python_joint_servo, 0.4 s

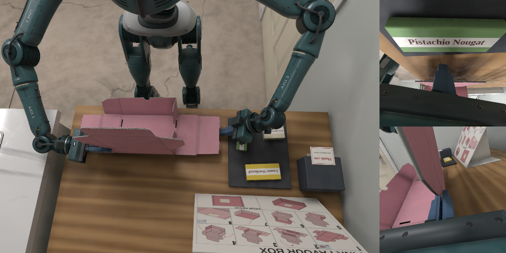R joints 55 37 -79 54 -18 69 -113, 530 -126 77, 1 99 -15, 100 -1 0, 2. L joints 74 64 -104 87 -49 52 -107, 443 276 33, 1 -64 -77, 96 -20 17, 0. Torso joints 469. Base. Camera 724 187 920, -32 -4 -95, -5 100 -3
right.servo_j([0.958, 0.644, -1.372, 0.950, -0.307, 1.207, -1.973])
right.gripper.move(0.002)
left.servo_j([1.299, 1.124, -1.823, 1.512, -0.856, 0.915, -1.869])
left.gripper.move(0.000)
torso.move(0.469)
base.move(0.000, 0.000, 0.000)

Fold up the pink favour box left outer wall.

right.servo_j([0.967, 0.650, -1.387, 0.974, -0.332, 1.170, -1.962])
right.gripper.move(0.000)
left.servo_j([1.373, 1.131, -1.834, 1.665, -0.945, 0.853, -1.636])
left.gripper.move(0.015)
